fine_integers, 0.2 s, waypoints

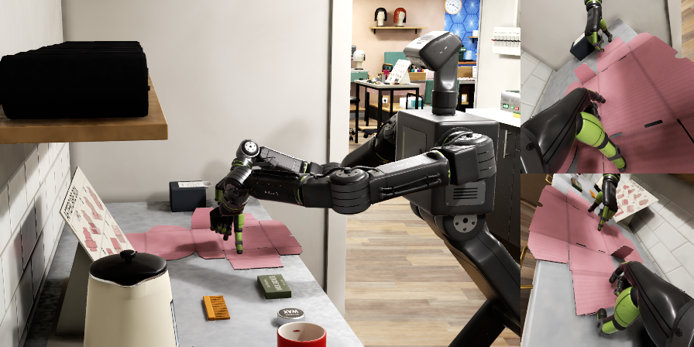R 534 -360 7, 11 13 -99, 55 81 17, 36, tips 15 11 111, 15 81 113, 6 44 74, -10 40 66, -22 39 60. L 576 -51 11, 1 -4 -100, -18 98 -4, 80, tips 14 21 118, 16 -104 124, 6 -43 74, -10 -40 66, -21 -39 60. Base. Camera 814 1769 576, -17 -97 -20, -99 17 0
53429,-36031,727,9042,29261,2413,3619,1482,1127,11135,1494,8134,11288,599,4357,7439,-992,4026,6611,-2151,3923,5974,57621,-5149,1064,-2869,31208,-658,7982,1356,2131,11786,1564,-10381,12399,598,-4321,7436,-1012,-3964,6609,-2111,-3872,5970,0,0,0

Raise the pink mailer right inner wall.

53530,-35557,614,9126,29268,2564,2217,2167,1732,11029,1550,8128,11260,599,4362,7468,-986,4035,6521,-2127,3925,5981,57424,-4714,-724,-2875,31316,-69,6511,1525,1700,12010,1720,-9139,12695,612,-4308,7416,-1018,-3971,6574,-2077,-3868,5978,-2,-5,-5
